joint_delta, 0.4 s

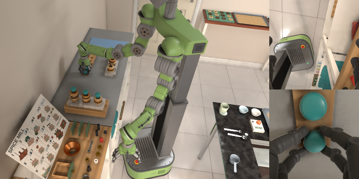R joints 32 14 35 41 145 108 -47, 500 -464 25, 0 0 -100, -94 34 0, 16, tips 19 -16 147, 18 16 147, -18 18 147, -18 -16 147. L joints 44 -20 60 72 123 144 -114, 350 457 121, 0 0 -100, 97 -23 0, 126, tips 18 74 147, 18 -74 147, -18 -74 147, -18 74 147. Torso joints 838. Base. Camera 546 1088 1311, -22 -68 -70, -97 24 7

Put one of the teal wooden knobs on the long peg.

R501494510504495510494484t500506498i500493498m500493498r500504497 B500500500
